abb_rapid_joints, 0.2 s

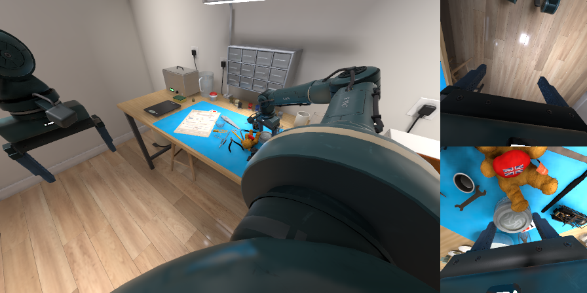R joints 11 99 -40 76 -90 66 -85, 285 -705 806, -10 -24 -97, 94 -34 -1, 78. L joints 106 1 -89 69 105 -97 68, 476 -52 1010, 0 0 -100, 0 100 0, 110. Torso joints 314. Camera 82 -65 1251, 48 -59 -65, -78 -63 0
T_ROB_R: MoveAbsJ [11.3,99.1,-40.1,76.3,-89.5,66.2,-84.8], vmax, fine, tool0;
T_ROB_R: g_MoveTo 77.5;
T_ROB_L: MoveAbsJ [106.1,1.4,-88.9,68.6,104.6,-97.1,68.3], vmax, fine, tool0;
T_ROB_L: g_MoveTo 110.0;
Set_torso [314.2];

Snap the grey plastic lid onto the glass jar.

T_ROB_R: MoveAbsJ [11.0,98.0,-40.1,75.7,-90.3,65.8,-84.6], vmax, fine, tool0;
T_ROB_R: g_MoveTo 65.0;
T_ROB_L: MoveAbsJ [106.1,1.1,-89.0,68.1,104.5,-97.2,68.2], vmax, fine, tool0;
